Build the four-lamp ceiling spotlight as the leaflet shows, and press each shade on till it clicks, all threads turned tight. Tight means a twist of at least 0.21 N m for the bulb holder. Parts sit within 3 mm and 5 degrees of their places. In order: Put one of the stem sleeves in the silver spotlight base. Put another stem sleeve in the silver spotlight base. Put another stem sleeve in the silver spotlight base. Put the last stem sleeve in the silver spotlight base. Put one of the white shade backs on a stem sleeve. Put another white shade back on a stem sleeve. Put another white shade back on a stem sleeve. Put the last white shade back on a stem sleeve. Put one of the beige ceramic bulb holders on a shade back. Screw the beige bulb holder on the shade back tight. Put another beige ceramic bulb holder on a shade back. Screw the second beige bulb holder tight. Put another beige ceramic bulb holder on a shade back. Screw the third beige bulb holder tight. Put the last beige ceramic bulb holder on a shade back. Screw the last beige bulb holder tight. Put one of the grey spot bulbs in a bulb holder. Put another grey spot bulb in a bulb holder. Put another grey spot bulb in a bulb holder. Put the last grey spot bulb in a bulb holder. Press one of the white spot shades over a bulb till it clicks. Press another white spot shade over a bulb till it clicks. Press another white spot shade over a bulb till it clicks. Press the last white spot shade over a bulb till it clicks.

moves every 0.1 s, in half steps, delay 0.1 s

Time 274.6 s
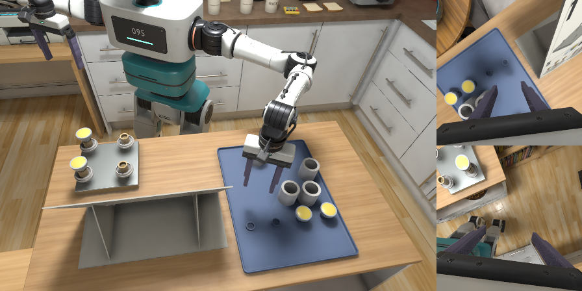C549 R368656480500600500406500535128e314615525 L545683369497600491404499527066e570628445

L598508469496500499500e502496501
L598508469e497494495
Re500504497 L596512472e492496485
L586518471498502499500
L565522477
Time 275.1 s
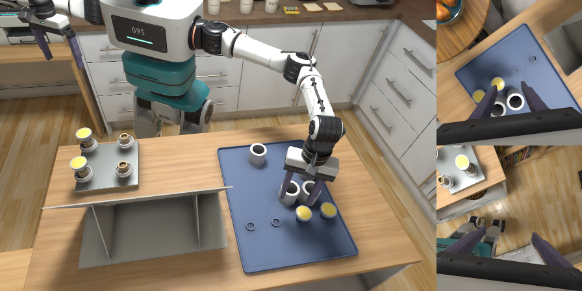C549 R368656480500600500406500535128e314615525 L571686361496599490404499528066e568628442

L535530488497500497500
L514526493
hold
hold
L498500499500500500500
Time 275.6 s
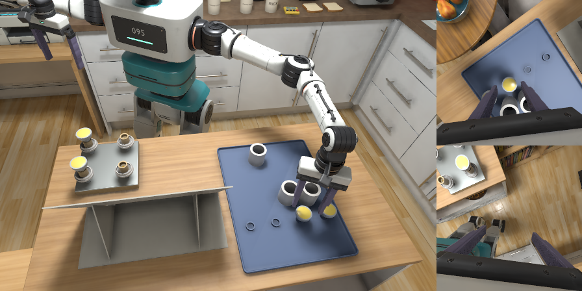C549 R368656480500600500406500535128e314615525 L576691359497599488404500528066e568628441

hold
hold
L500526500
L500550500
L502556501
L500546500
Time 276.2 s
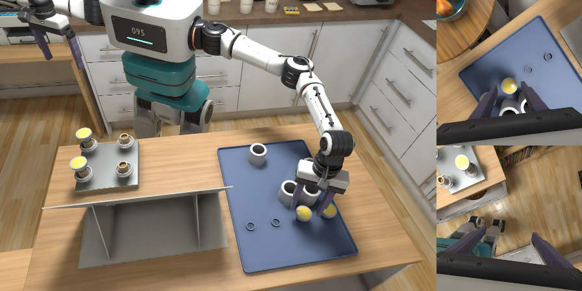C549 R368656480500600500406500535128e314615525 L576698359497599489404500528066e567630441

L500526500
hold
L500500500
L500500500500500500473
hold
hold
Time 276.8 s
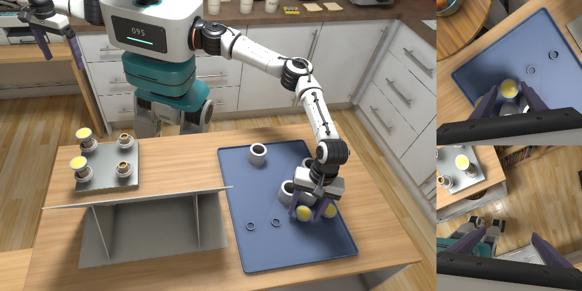C549 R368656480500600500406500535128e314615525 L576703359497599489404500528066e567631441

hold
hold
hold
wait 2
L500484500
L500466500
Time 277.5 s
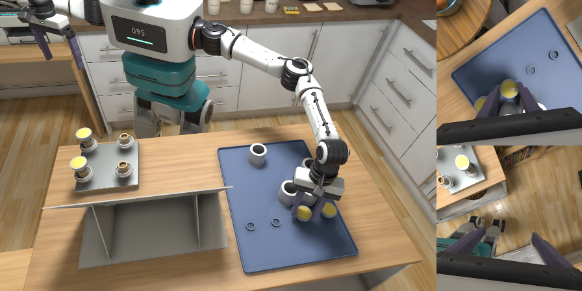C549 R368656480500600500406500535128e314615525 L576703359497599489404500528048e567631441

L496450502
L486442504
L464436511
L439436519
L421450524
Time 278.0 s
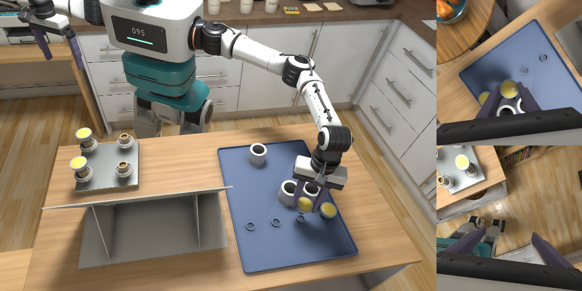C549 R368656480500600500406500535128e314615525 L570688360497599488404500528048e569628444

L410468528
L403482530
L400490530
L399496529
L397496530
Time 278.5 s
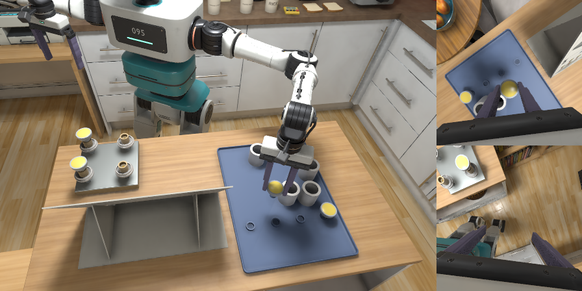C549 R368656480500600500406500535128e314615525 L545680368498599488404501528048e571628446

Re500502500 L397496530e492494485
L399496529
L398494526
L398496526
L400496524
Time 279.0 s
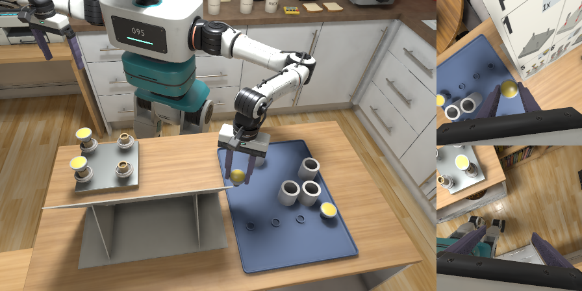C549 R368656480500600500406500535128e314615525 L518679376497599488404501528048e566627439

L398496523
L398494520
L398494520e452490451
L399494519
L398494518
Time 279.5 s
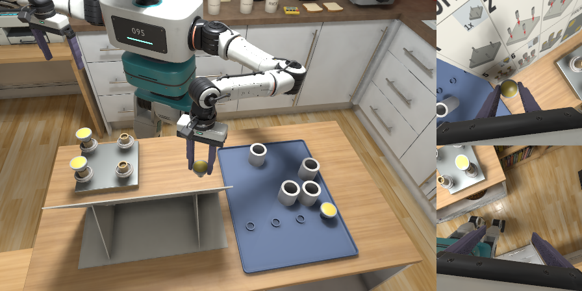C549 R368656480500600500406500535128e314615525 L490678383497599489404501528048e554625426

L396496516
L398494515
L398494515
L399494513e418490461
L397496512e415486467
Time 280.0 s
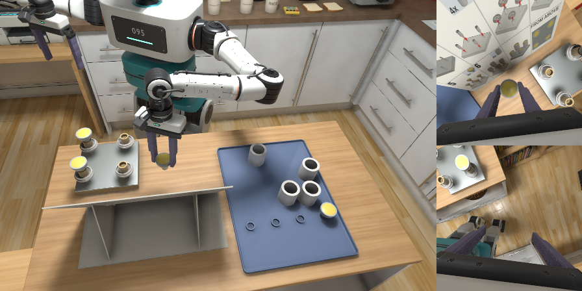C549 R368656480500600500406500535128e314615525 L462676387497599489404500528048e532624413

L399496513e413486472
L405496513
L414498511
L437504509
L458508506
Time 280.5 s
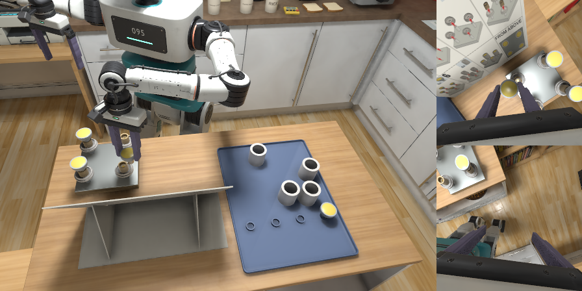C549 R368656480500600500406500535128e314615525 L437676391497599489404501528048e511622408

L479506503
hold
hold
hold
hold
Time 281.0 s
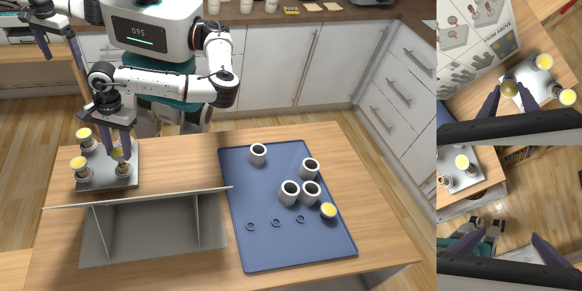C549 R368656480500600500406500535128e314615525 L433677391497599489404500528048e509622408

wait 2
L501508498
L501516498
L501516498
L500514500
L502514501
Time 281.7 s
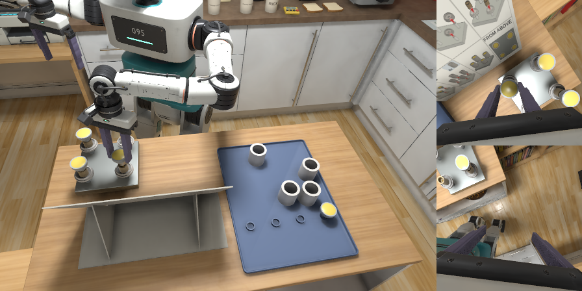C549 R368656480500600500406500535128e314615525 L433680391497599489404500528048e509624408

L502516501
L500516500
L500514500
L500508500
hold
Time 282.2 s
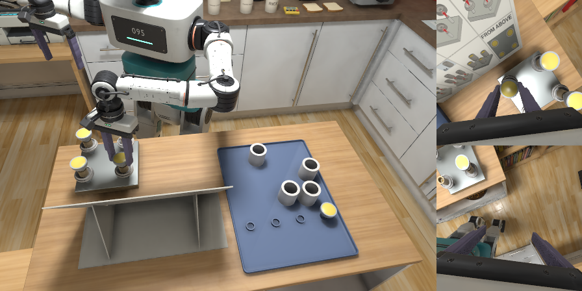C549 R368656480500600500406500535128e314615525 L433684391497599489404500528048e509626408

hold
L500502500500500500518
hold
hold
hold
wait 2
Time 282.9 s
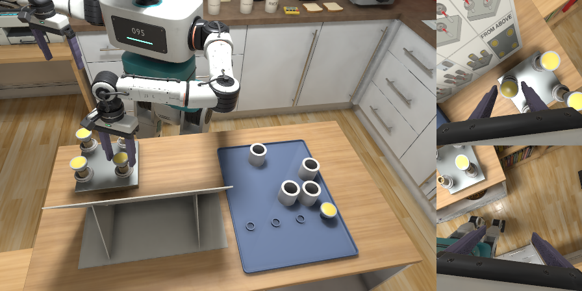C549 R368656480500600500406500535128e314615525 L433684391497599489404500528066e509626408

L500490500
L500472500
L510454498
L528444495500498500500
L556454490e546476508
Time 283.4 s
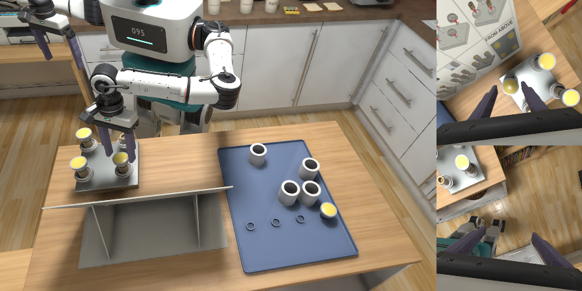C549 R368656480500600500406500535128e314615525 L436675391497599488404500528066e511622408

L583482487497498500500e578492514
L598504484497496500500e591506520
L602512482e593512527
L602512482500496500500e588508533
L602510482498494499500
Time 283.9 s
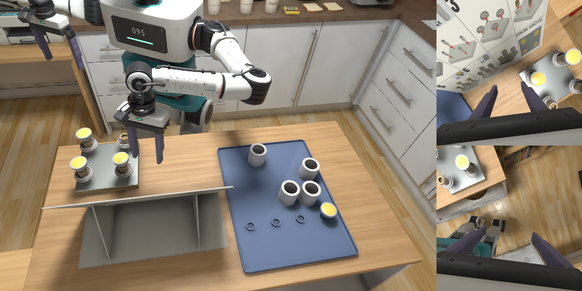C549 R368656480500600500406500535128e314616525 L461674386496599487403499525066e535623414

L602510482
L602512482497496500500
L601512484497496500500
L602510485498496499500
L602510482498496499500
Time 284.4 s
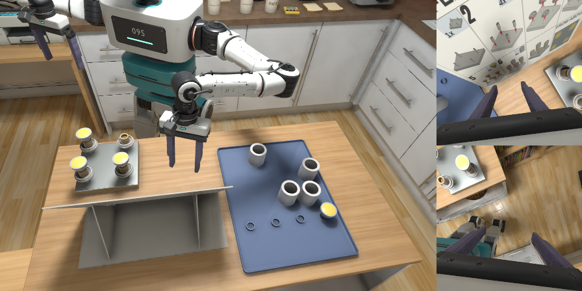C549 R368656480500600500406500535128e314616525 L489677381496599484402500521066e556626428

L602512482498494499500
L602512482
L602510482497496500500
L602510482497496500500
L604510484498494499500
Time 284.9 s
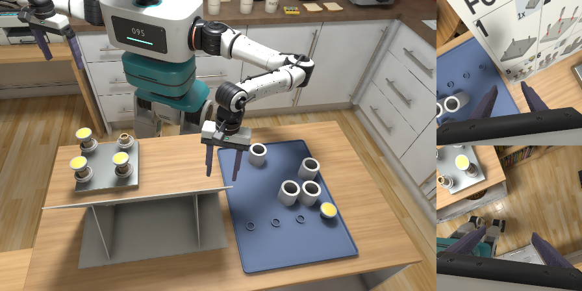C549 R368656480500600500406500535128e314616525 L517680376497598482401500517066e569628443

L602512482498494499500
L602512482497496500500
L601512484497496500500
L601510484496496499500
L602510482496496499500
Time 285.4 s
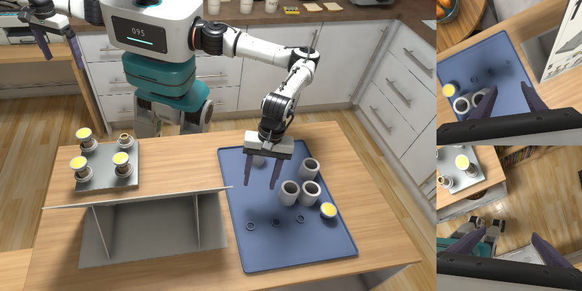C549 R368656480500600500406500535128e314616525 L545683371497598480401499513066e575627454

L602510482498496499500
L602510482498496499500
L602510482496496499500
L602510482496494499500
L602510482
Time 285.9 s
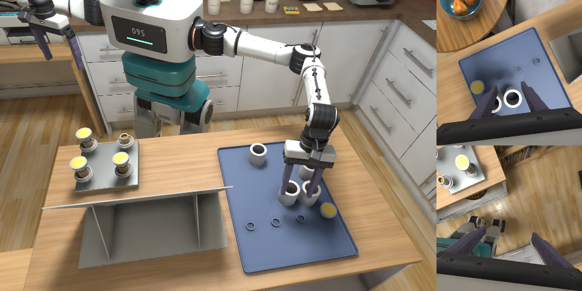C549 R368656480500600500406500535128e314616525 L573686366497598478400499509066e576627456

L597512483498496499500
L590512485497494497500
L573514486
L550516491498498499500
L526514494
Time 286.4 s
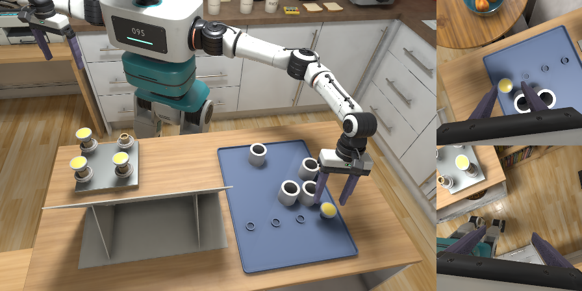C549 R368656480500600500406500535128e314616525 L595690363498597477400499506066e573628450

hold
hold
hold
hold
hold
L500526500
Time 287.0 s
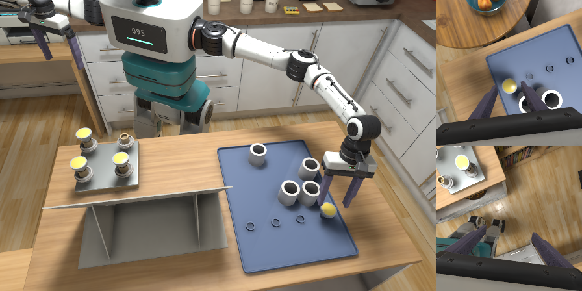C549 R368656480500600500406500535128e314616525 L596691362498597476400500506066e573629449

L500550500
L501556498
L500546500
L500526500
L500508500
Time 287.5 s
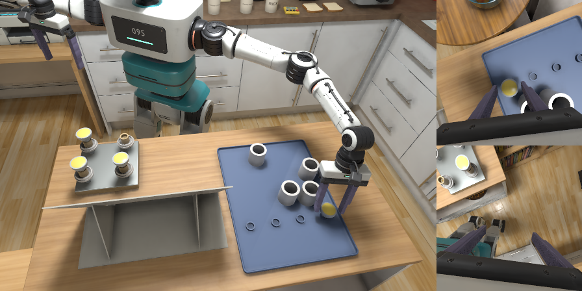C549 R368656480500600500406500535128e314616525 L596702363499597477400500506066e572630449

hold
L500498500500500500473
hold
L500500500
hold
